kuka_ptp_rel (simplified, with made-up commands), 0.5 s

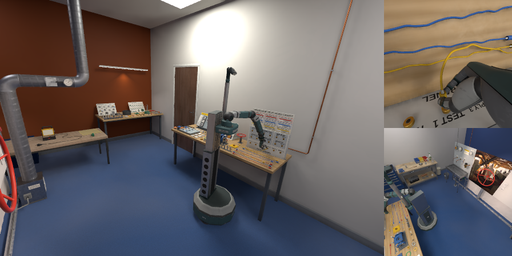R joints -57 81 65 11 -140, 459 546 871, 73 40 -56, -61 0 -79, 4, tips 15 34 124, 16 60 125, 7 45 62. Torso joints 857. Base. Camera 627 -1735 1711, -49 82 -28, 85 53 5

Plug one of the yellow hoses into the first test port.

PTP_REL {A1 -0.21, A2 0.99, A3 -2.37, A4 1.40, A5 0.19}
GRIP(0.0)
SET_thumb({thumb_x -0.5, thumb_y 1.0, thumb_z -0.6})
SET_index({index_x 0.8, index_y -2.9, index_z -1.0})
